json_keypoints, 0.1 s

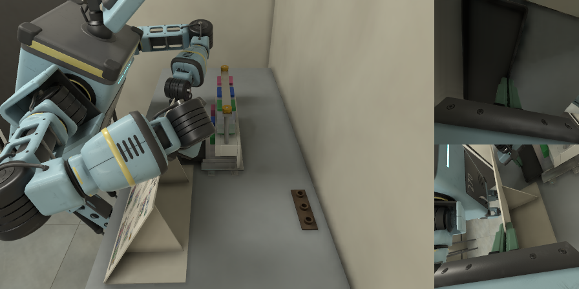R 326 -330 246, -41 57 -71, 87 1 -50, 3. L 330 22 25, 1 6 -100, -100 -3 -1, 2. Base. Camera 459 -901 690, 0 80 -60, 100 0 0
{"right": {"points": [376.0, -398.3, 331.7, 316.5, -330.2, 252.1, 336.2, -329.9, 240.8]}, "left": {"points": [329.1, 14.7, 145.2, 319.5, 21.8, 25.3, 341.4, 22.5, 25.6]}, "base": [0.0, 0.0, 0.000]}

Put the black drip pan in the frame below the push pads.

{"right": {"points": [375.9, -398.3, 331.9, 317.5, -330.1, 251.6, 335.1, -329.8, 241.5]}, "left": {"points": [334.7, 18.3, 145.1, 326.5, 24.7, 25.1, 346.5, 24.7, 25.4]}, "base": [0.1, 0.0, 0.000]}
